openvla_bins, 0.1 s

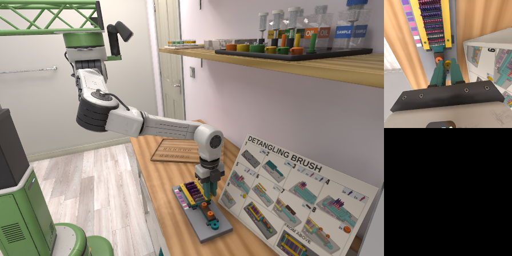R 66 239 799, 4 92 39, 88 -22 42, 17. Base. Camera 620, -4 -92 -38

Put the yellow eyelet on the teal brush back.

129 135 114 129 133 130 0 128 128 128
